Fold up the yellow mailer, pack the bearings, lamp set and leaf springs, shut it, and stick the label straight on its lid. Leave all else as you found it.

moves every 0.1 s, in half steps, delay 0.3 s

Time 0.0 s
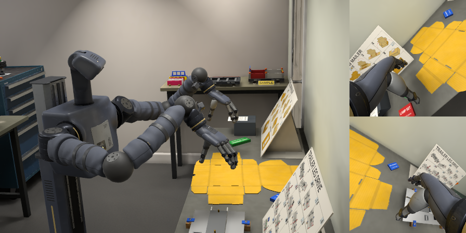C516 R528643599500600500592500460096t515488623i521606624m504606625r487607622l472604602e449627561 L545642721500600500408500540096t515512623i521394624m504394625r487393622l472396602e483644779

hold
R500496500 L500496500
R500488500e500488500 L500488500e500488500
R500476500e500476500 L500476500e498474501
R498464501e500464500 L497462499e498462501
R498456501e500456500 L497454499e502456499
R500446500e501452502 L500446500e507454496
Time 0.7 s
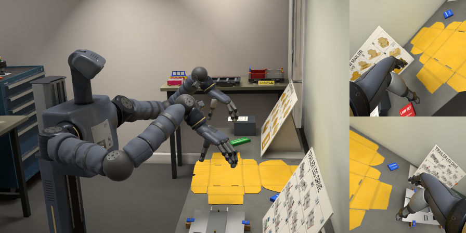C516 R529641599500600500592500460096t515488623i521606624m504606625r487607622l472604602e449626561 L545640721500600500408500540096t515512623i521394624m504394625r487393622l472396602e483643779

R499450498e501456502 L500450500e505458497
R500460500e500460500 L500460500e502462499
R500466500e499464498 L500466500e498464501
R500462500e500462500 L500464500e500462500
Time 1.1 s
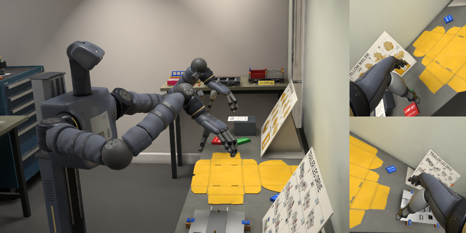C516 R529630599500600500592500460096t515488623i521606624m504606625r487607622l472604602e449617561 L545630721500600500408500540096t515512623i521394624m504394625r487393622l472396602e484634779

R499462498e500462500 L500462500e500462500
R499462498e500464500 L500462500e500462500
R500462500e500462500 L500460500e500462500
R500462500e500462500 L500462500e500462500
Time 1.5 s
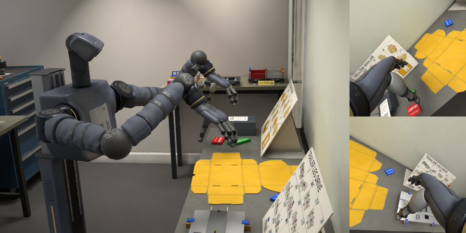C516 R529622599500600500592500460096t515488623i521606624m504606625r487607622l472604602e450608561 L545622721500600500408500540096t515512623i521394624m504394625r487393622l472396602e484625779

R500464500e500464500 L500466500e498464501
R500464500e500464500 L500464500e498464501
R498460501e500460500 L499458498e500460500
R498458501e500458500 L499458498e500458500
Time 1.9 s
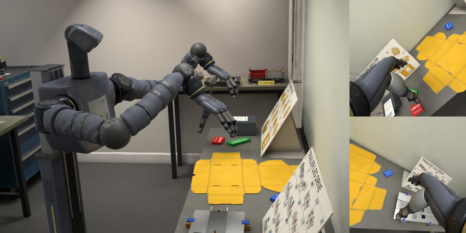C516 R529614599500600500592500460096t515488623i521606624m504606625r487607622l472604602e450600561 L545614721500600500408500540096t515512623i521394624m504394625r487393622l472396602e484617779

R500458500e500458500 L498460501e498460501
R500458500e500458500 L498460501e498460501
R500464500e499462498 L500462500e498460501
R500474500e498468497 L500472500e493464504
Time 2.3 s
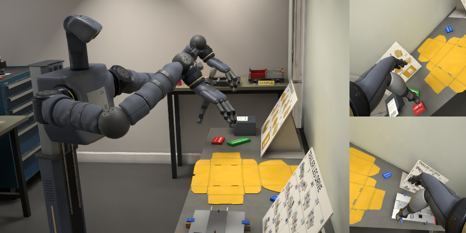C516 R528606599500600500592500460096t515488623i521606624m504606625r487607622l472604602e449592561 L545605721500600500408500540096t515512623i521394624m504394625r487393622l472396602e484609779

R499486498 L500486500e495478503
hold
hold
hold
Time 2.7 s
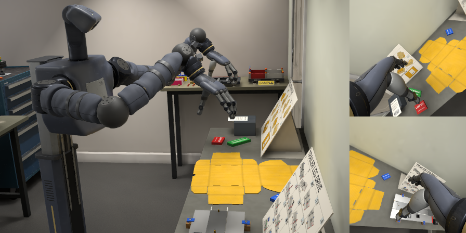C516 R529599599500600500592500460096t515488623i521606624m504606625r487607622l472604602e449583561 L545598721500600500408500540096t515512623i521394624m504394625r487393622l472396602e483600779

hold
hold
B500500505
B500500518
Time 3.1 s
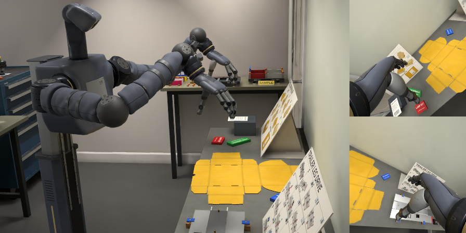C516 R529599599500600500592500460096t515488623i521606624m504606625r487607622l472604602e449583561 L545598721500600500408500540096t515512623i521394624m504394625r487393622l472396602e483600779

R501500502 B500500537
R501498506 L499500505 B500500553
R501498509 B500500560
B500500558
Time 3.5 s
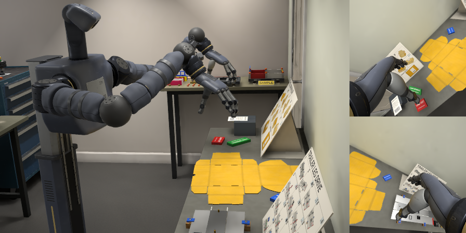C516 R531599603500600500593500463096t515488623i521606624m504606625r487607622l472604602e451583562 L543598726500600500407500537096t515512623i521394624m504394625r487393622l472396602e481600781

L498498501 B500500549
B500500533
L501498495 B501500514
R500500493 L502498492 B509500505
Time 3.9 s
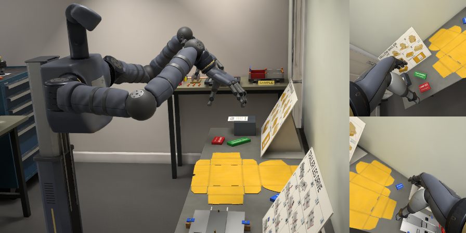C516 R541599629500600500598500480096t515488623i521606624m504606625r487607622l472604602e469583573 L532598752500600500402500520096t515512623i521394624m504394625r487393622l472396602e462600794

B524500508
B540501516
B549501521
B551501520
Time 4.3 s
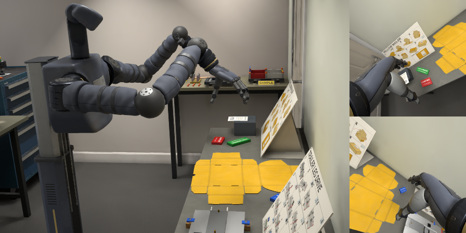C516 R544598635500600500599500484096t515488623i521606624m504606625r487607622l472604602e477583578 L529597757501600500401501516096t515512623i521394624m504394625r487393622l472396602e455600798

B545501518
B533500514
B516500506
L488494500
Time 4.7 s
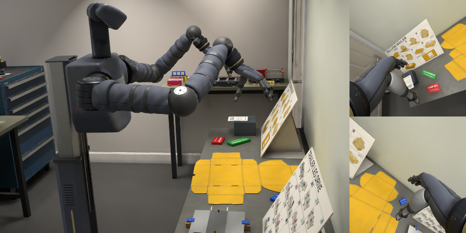C516 R568599641499600500599501490096t515488623i521606624m504606625r487607622l472604602e500583580 L547599762500600500400500510096t515512623i521394624m504394625r487393622l472396602e468600799

hold
hold
hold
hold
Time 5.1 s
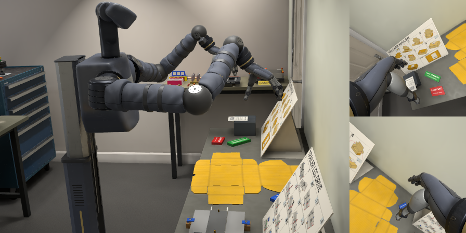C516 R574599643500600500600500492096t515488623i521606624m504606625r487607622l472604602e512583581 L550598764500600500400500508096t515512623i521394624m504394625r487393622l472396602e473600799

hold
hold
hold
hold
